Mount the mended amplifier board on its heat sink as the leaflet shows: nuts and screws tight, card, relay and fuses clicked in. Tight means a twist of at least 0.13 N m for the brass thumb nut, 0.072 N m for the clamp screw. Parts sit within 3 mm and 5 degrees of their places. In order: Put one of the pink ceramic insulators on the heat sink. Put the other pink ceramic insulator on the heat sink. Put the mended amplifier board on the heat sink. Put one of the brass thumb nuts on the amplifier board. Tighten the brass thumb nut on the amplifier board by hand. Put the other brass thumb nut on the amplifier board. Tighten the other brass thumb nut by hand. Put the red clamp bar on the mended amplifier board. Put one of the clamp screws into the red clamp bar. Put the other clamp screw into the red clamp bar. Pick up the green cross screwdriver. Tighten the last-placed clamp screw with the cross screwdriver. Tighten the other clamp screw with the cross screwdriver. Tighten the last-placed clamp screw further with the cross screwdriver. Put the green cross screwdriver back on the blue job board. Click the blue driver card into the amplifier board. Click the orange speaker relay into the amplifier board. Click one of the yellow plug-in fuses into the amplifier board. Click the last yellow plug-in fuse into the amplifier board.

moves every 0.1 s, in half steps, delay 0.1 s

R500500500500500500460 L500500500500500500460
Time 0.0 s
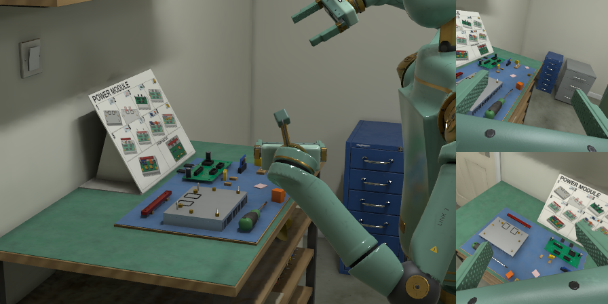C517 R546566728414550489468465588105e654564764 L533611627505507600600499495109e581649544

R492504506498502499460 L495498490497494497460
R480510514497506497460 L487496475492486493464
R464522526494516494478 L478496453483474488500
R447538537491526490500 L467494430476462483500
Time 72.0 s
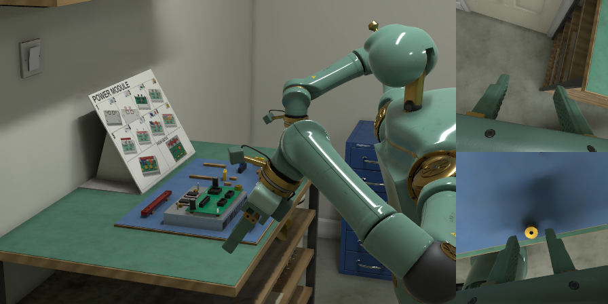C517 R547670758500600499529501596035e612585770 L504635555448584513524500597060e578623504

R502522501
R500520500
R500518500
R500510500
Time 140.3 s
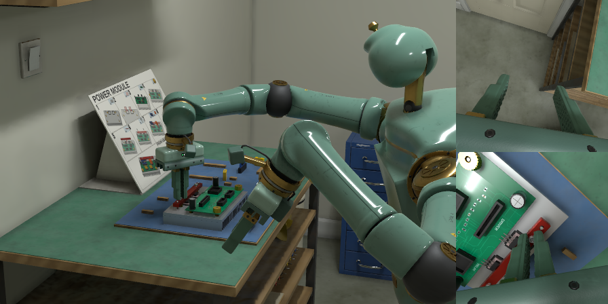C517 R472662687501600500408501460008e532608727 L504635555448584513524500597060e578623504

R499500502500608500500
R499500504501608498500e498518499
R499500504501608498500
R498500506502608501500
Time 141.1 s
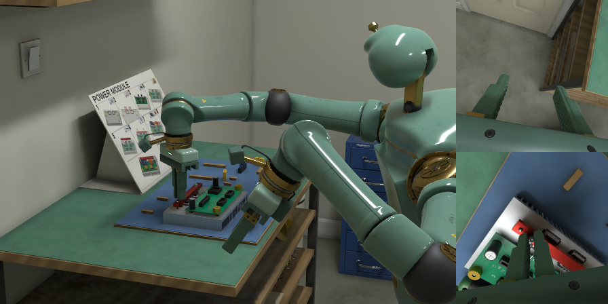C517 R472662687501600499462501592008e532614727 L504635554448584513524500597060e578623504

R499502508503610499500e501520498
R499502508503610499500e499522497
R500502506503608499500e501520498
R500502506502608501500
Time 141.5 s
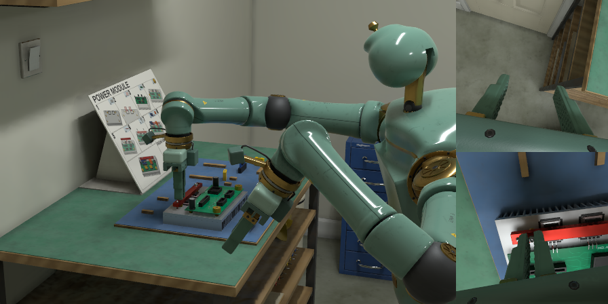C517 R472662687501600499549501587008e532618727 L504635555448584513524500597060e578623504

R500500506502608501500
R501500504503608499500e501506498
R501500504503608499500e500494500
R501500503502608501500
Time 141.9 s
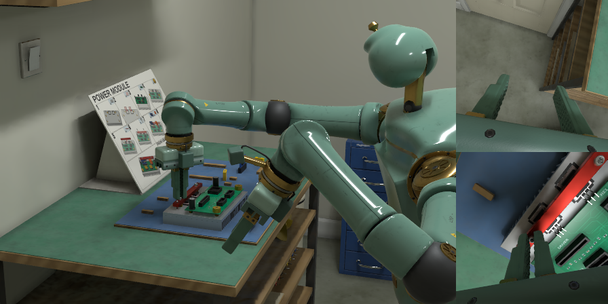C517 R472662687500600499597500526008e532620727 L504635555448584513524500597060e578623504

R501500503502608501500e500498500
R501500503503608499500e501496498
R502500501503608499500
R502500501500608500500e499496502
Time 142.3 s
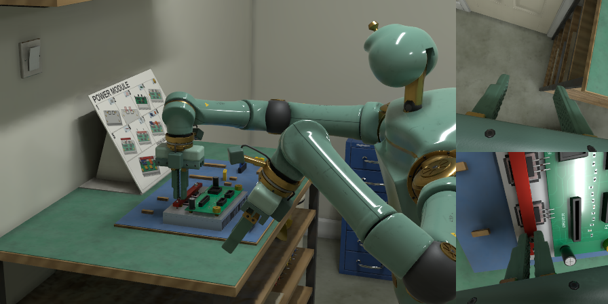C517 R472662687500600501586501449008e532620727 L504635555448584513524500597060e578623504

R504500501500608500500
R504500501500600500500
R504500501501564498500
hold
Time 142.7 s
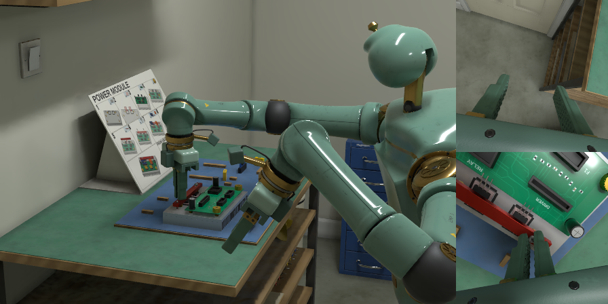C517 R472662687500600501538501408008e532620727 L503635555448584513524500597060e578623504

hold
hold
R502500501500500500510 L504502520502506501486
R502496501500498500506 L505506542502514501500
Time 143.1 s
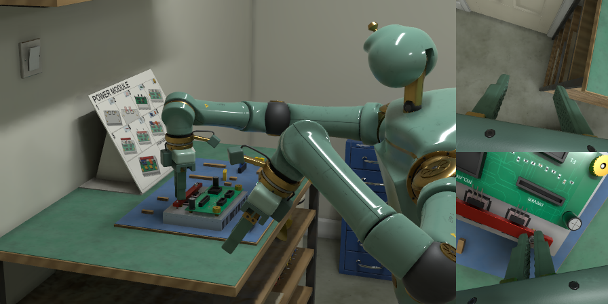C517 R472662687500600501534501406008e532621726 L503635555448584513524500597057e578623504

R504482501 L506510570500524500500
R504466506503492499500 L508514589500530500500
R512466521505470497500 L510518602502536501500
R521472537508450494540 L510518609502538501500
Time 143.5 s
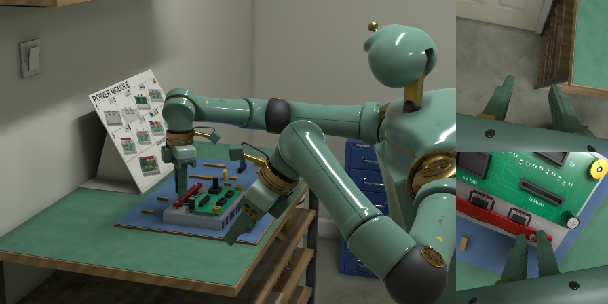C517 R473658688500600502539502408014e532616728 L505637571451584523542500591046e568628509

R528476548511438493540 L511518611502540501500
R528478549513434492535 L511518611502540501500
R528480549513432492500 L513518612502538501500
R528480549513432492500 L513518612502538501500
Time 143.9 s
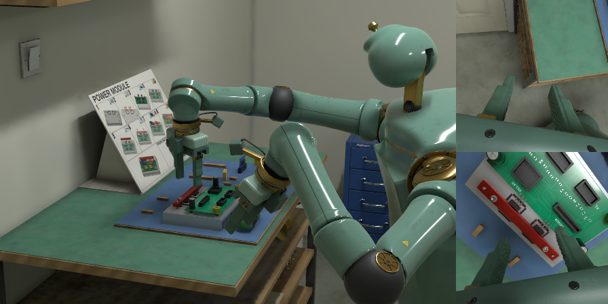C517 R478653698503599511576505435060e536609735 L507642594460584537566499575046e553632519

R527480551513434494500 L511518611502540501500
R528478549513434494500 L511520611502540501500
R526480549514434496500 L512518609502538501500
R524480548513434498500 L514518608502538501500
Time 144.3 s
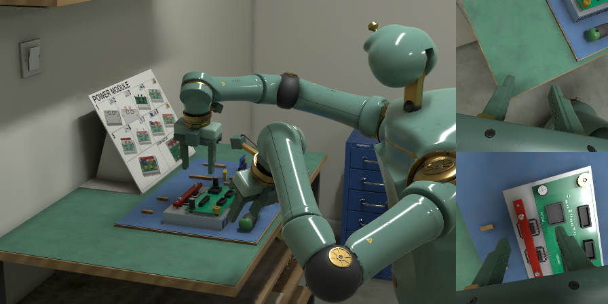C517 R484649710498597522599506485060e542603743 L510647621473584548586499550046e540636534

R523478550513432500500 L514518610502540501500
R522478547514432503500 L512518609504540501500e461520584
R522478547514434503500 L512518608504538501500e466518588
R523480546513436504500 L513518606502538501500e473512588
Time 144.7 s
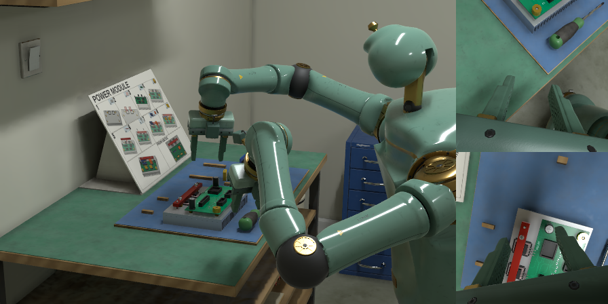C517 R489645721484595527593505535060e552600754 L512651644488583555597498523046e532639552

R521478545511434506500 L512518608502538501500
R521478545510434508500 L514518608502538501500
R521480543509434510500 L512518608504538501500
R522480541509434511500 L511518605504540501500
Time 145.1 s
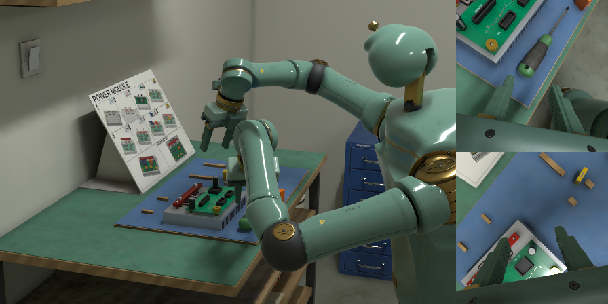C517 R493641729469592524570505571060e566601765 L515654665502583556600498498046e527639572

R522478541508434513500 L512518601502538501500
R522478541509434511500 L511518592502534501500e502494594
R523480539509436511500 L507522566502522501500
R522480535509440511500 L501526534502510501500
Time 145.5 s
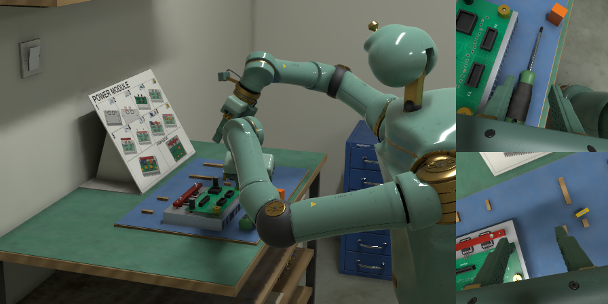C517 R498637739451587507522504598060e583607774 L518659686518582554596499471046e527637590

R518482527508452509500 L498516512502504501500
R513488519504466506500 L501506503
R506494508501482503500
R503498503
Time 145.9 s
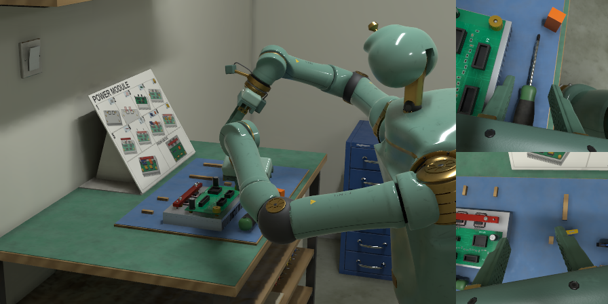C517 R500634743447584496495501600060e591611776 L518662688518582554595499469046e528638592

hold
hold
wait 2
L501498498
L501498496
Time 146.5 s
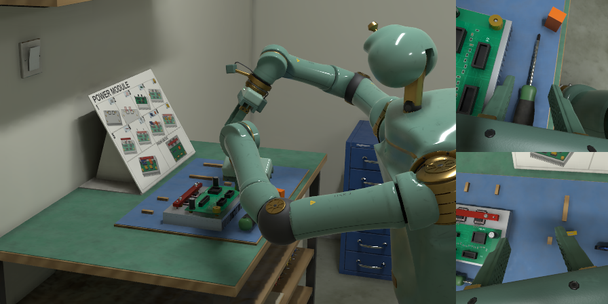C517 R500634743447585496495501600060e591611776 L518662688518582554595499469046e528638592

hold
hold
hold
L500514500499500502500
L501532498
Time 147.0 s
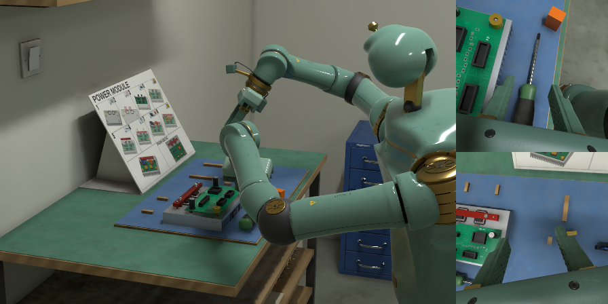C517 R500634743447585496495501600060e591611776 L518662687518582554595499469046e528639591

L501540498
L501540498497500501500
L501536498
L501530498
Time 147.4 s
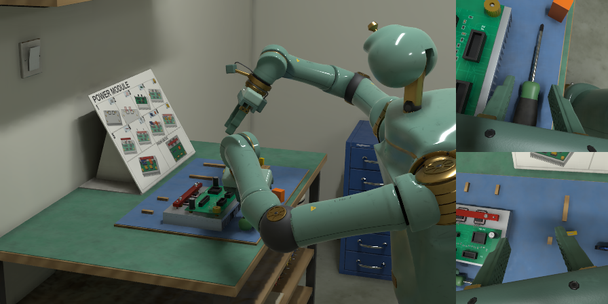C517 R500634743447585496495501600060e591611776 L518671687517583553595500469046e529643591

L501518498
hold
hold
L500498500500500500469
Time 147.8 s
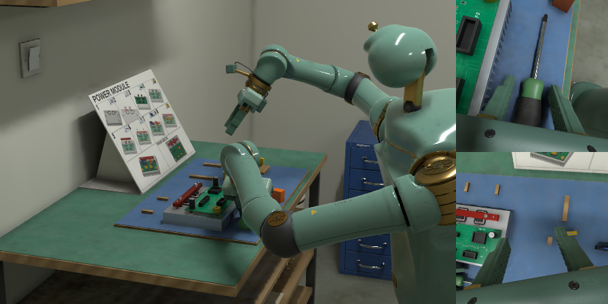C517 R500634743447585496495501600060e591611776 L518674687517583553595500469046e530644590

hold
hold
hold
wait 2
L503480499
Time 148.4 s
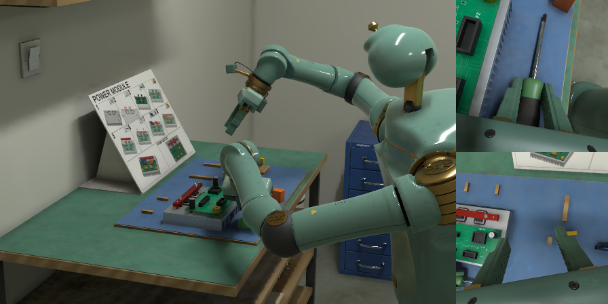C517 R500634743447585496495501600060e591611776 L517674687518583553595500469026e529644590

L503458499
L501438498500496500500
L502430494500488500500
L498436487497468497500e493478489
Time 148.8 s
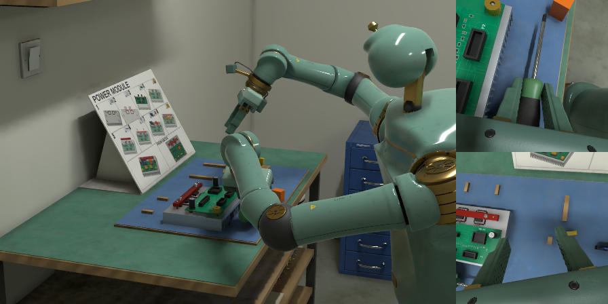C517 R500634743447585496495501600060e591611776 L517664687516583554596500471026e527638590

L494448479493448496500e494486485
L494464475493436496500
L494474473493432496500
L495478471491430495500
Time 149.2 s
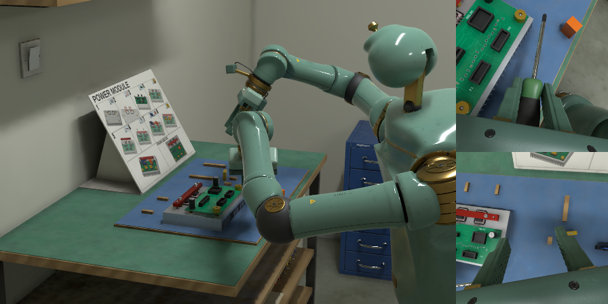C517 R500634743447585496495501600060e591611776 L516655682497585553599497510026e526635586

L497478472491430495500e491452495
L497476472491430495500e490428492
L498478470492432493500e492416499
L498476468494430494500e496416501
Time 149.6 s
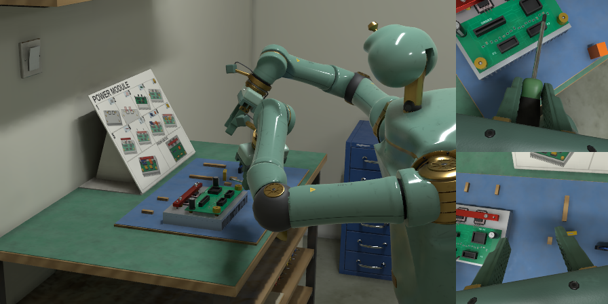C517 R500634743447585496495501600060e591611776 L515650676475588540581496558026e524622585

R501498496499498502496 L498478468494430494500e501426509
R504494482499490504500 L500478468494430492500e506430515
R510490465496480507500 L501476466496430492500e508436515
R514486439490466509500 L503476467496430492500e509448518
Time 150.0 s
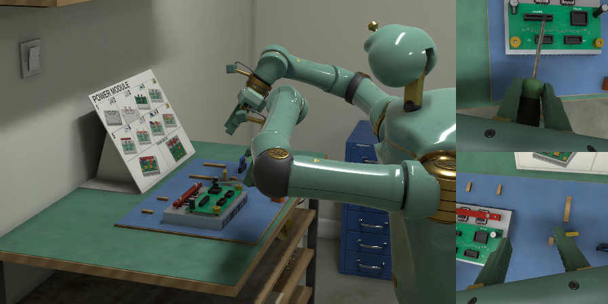C517 R501634740445584493490502599056e592611776 L514646669464591520541496591026e525607588

R519480420487454513500 L503476467498430493500
R520476408484446516500 L505478468499432491500e511458516
R523474400482442517500 L505478468501432492500e513456513
R526474397482440517500 L505476468501430492500
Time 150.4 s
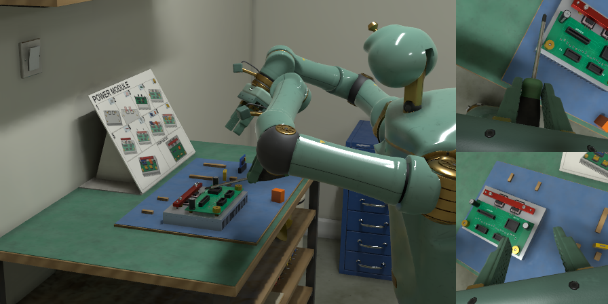C517 R505629721445575462452509587056e594612776 L515640661464593498484496599026e527598591

R528474398484440518500 L506478468503430491500
R528476398484440518500 L506478470505432491500e508472501
R530474398482440515500 L506478470504432493500e509472499
R531474401482440515500 L508476471504430493500e510470495
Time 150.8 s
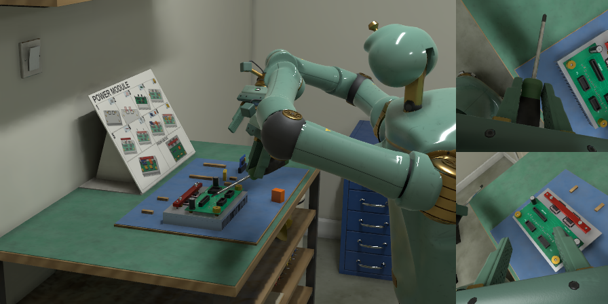C517 R510625702458565437422510562056e590611776 L515636656473595486443496582026e529592591

R531474401482440517500 L508476471505430491500
R532474405482442517500 L508476471505432491500
R529478415485448514500 L507478473505432491500e503488486
R524482434488458511500e453492482 L506484477506434494500e499490483
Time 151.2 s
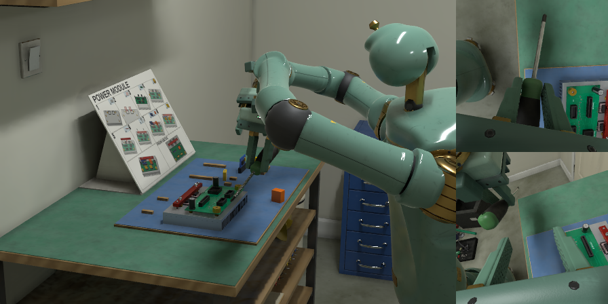C517 R517619682483552417403505523056e578609772 L517631649488597479409497542026e530589589

R517488455491472508500 L507492479504440493500
R510492478494486504500 L507510485504462495500
R504496493497494501500 L504530493501484498500
L501526498500496500500
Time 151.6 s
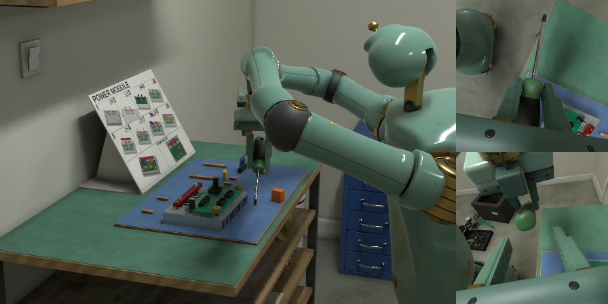C517 R519617674495547412400501506056e574608770 L518632646499598480400500508026e529592586

hold
R503500499
hold
R501500498 L502498501
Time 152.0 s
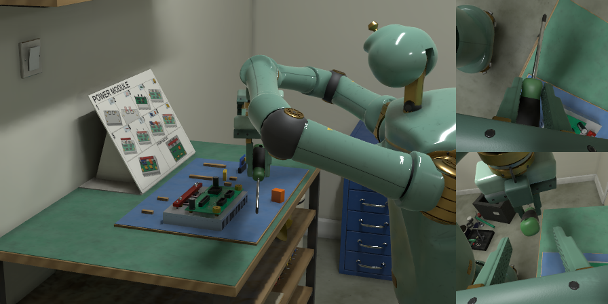C517 R520617674496547412400501505056e574608770 L518634646499598480400500506026e528593586

R502506488
R502512475
R503520461
R502526450
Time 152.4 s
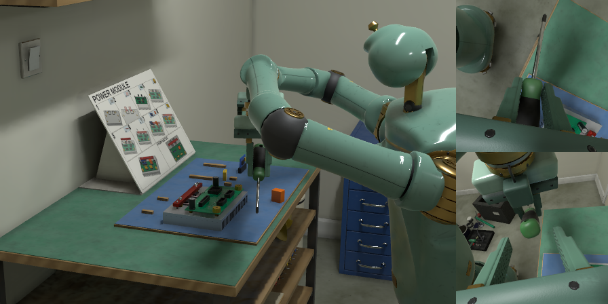C517 R520620669496547412400501505056e571609769 L518634646499598480400500507026e528593586

R500528449502502501500
R501524454
R500522456
R499520460
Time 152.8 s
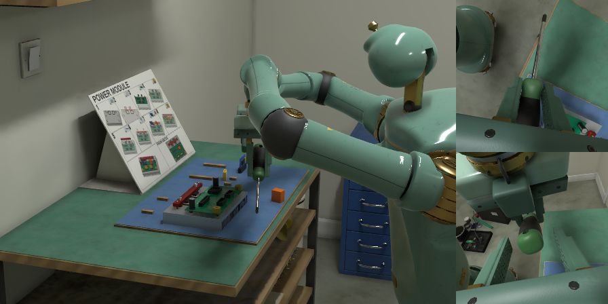C517 R520625660495548412400501506056e564609765 L518634646499598480400500507026e528593586

R499518466
R501514473
R501506484e490494492
Re496492494
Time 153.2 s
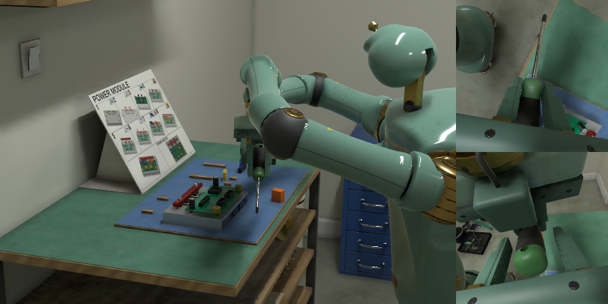C517 R519629653495548412400501506056e560608763 L518634646499598480400500507026e528593586

hold
R502500501500500500464
hold
hold
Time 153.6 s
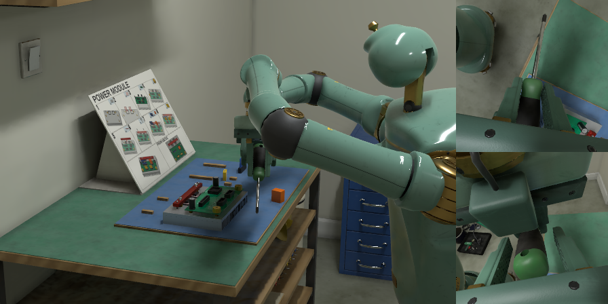C517 R519629653496548412400501506033e560608763 L518634646499598480400500506026e528593586

hold
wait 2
L503498499500500500522
hold
R500498500
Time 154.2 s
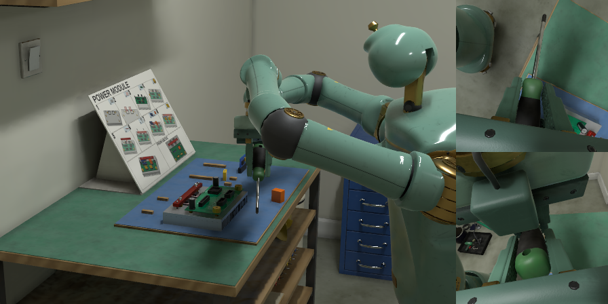C517 R519629653495548412400501506033e560608763 L518634646499598480400500506048e528593586

hold
L501490503
L501474504
R502498501 L501454503499504502500
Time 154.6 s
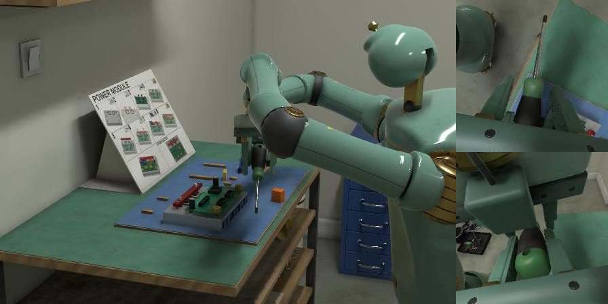C517 R519629653495548412400501506033e560608763 L518631646499598480400500507048e529591587

L500436494499510504500
R496494505503498503500 L495446465496522505512
R487486513508494507500 L489478427493540508500
R473476523519488513500 L483504399492552510500
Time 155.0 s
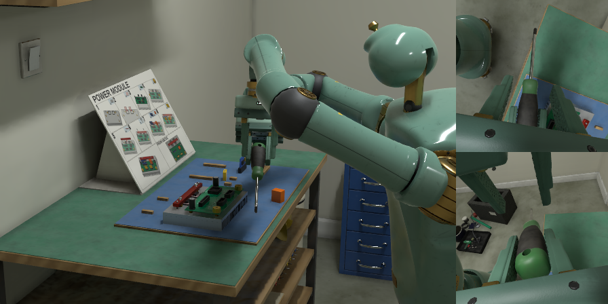C517 R517627655496552414400498503033e560607762 L516623636490597478404496528060e532582580

R459466535527484520500 L483512393492554510500
R452458543533480526500 L483514393490554511500
R449458546537476527500 L484514396490554511500
R447460543537472527500 L484514396490552511500e530518386
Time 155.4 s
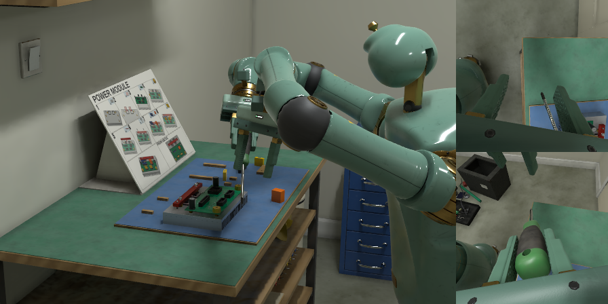C517 R508620663498568427402483487033e556598757 L512626616476595479420493560060e536582556

R445462543538472525500 L483514395492552512500
R446466541539470524500 L484514397490554511500
R447470537537468521500 L486512398490554511500
R446474537538468519500 L486512398490554511500
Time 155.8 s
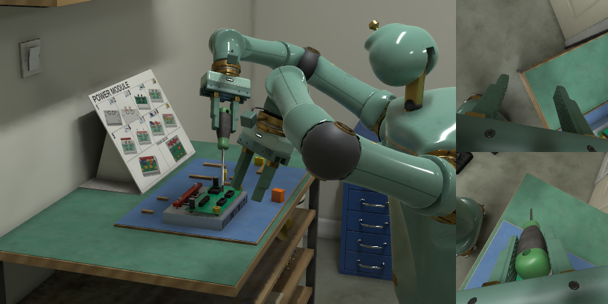C517 R496613672499585447412474460033e550587746 L509629594461591487451492587060e547588531

R446478535539468517500 L486514398490552511500
R446482535537464515500 L486514398490552511500
R446484535538464513500 L486512398490552511500
R446490535539464511500 L487512401490552509500
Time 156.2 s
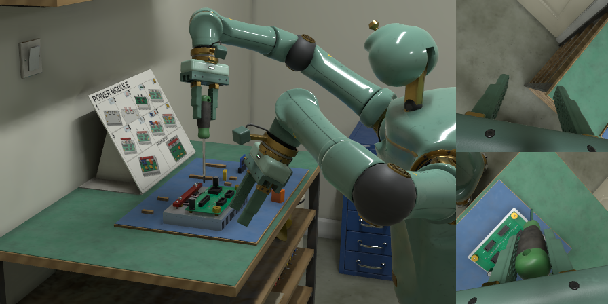C517 R483609681501597474431482430033e545577730 L505633570450587500494496600060e566600511

R447494533537462508500 L491512406492550510500
R452504528534464505500 L493510422493542508500
R460518525530472506500 L494506443494530506500
R472536520522480503500 L496502467496518505500
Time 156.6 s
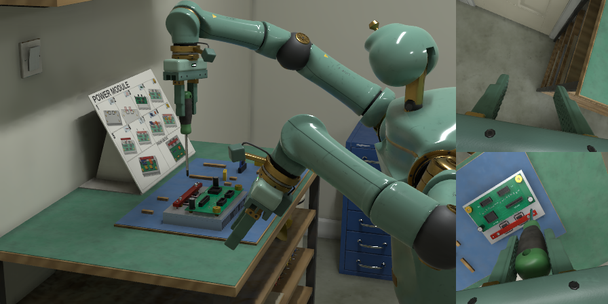C517 R474610686501600494448496415033e540576712 L503635556447584511520500598060e583609503

R484548511513488500500 L500500487
R492546504506494500500
R499542502 L500498500500500500500
R501528503
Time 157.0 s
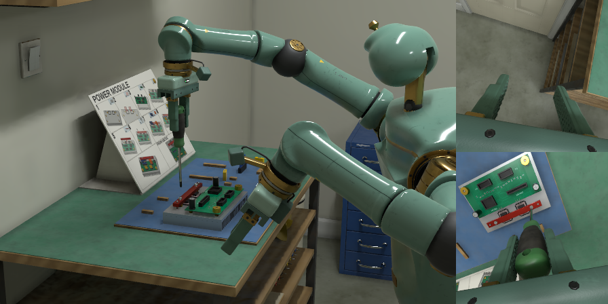C517 R472621687501600501453501412033e538579712 L503635554447584512523501597060e585610502

R502512501
L502500501
hold
hold
hold
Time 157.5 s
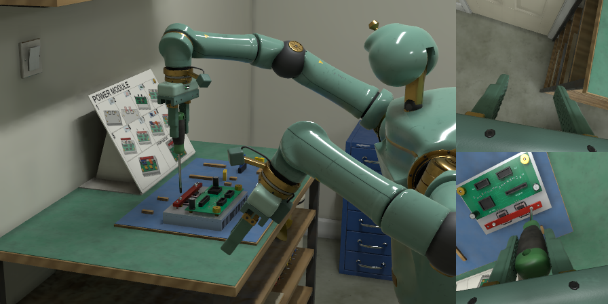C517 R472622687501600501453501412033e538580714 L503635554447584512523501597060e585610502

R502500501499506502500
R502504501499512502500
R501506503497514501500
R502506501497514501500
